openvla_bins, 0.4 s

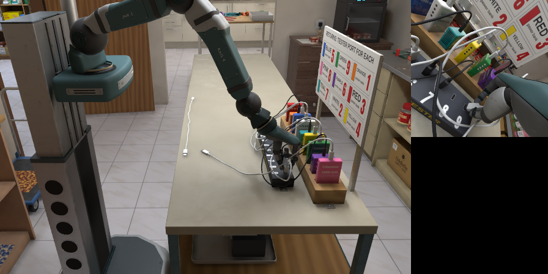R 258 90 1078, 7 95 30, 99 -4 -13, 4, tips 14 32 125, 16 58 126, 6 45 63. Base. Camera 639, -1 -89 -45

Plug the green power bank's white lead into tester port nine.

128 128 128 128 128 128 0 129 132 127 129 125 126 128 128 128 128 128 128
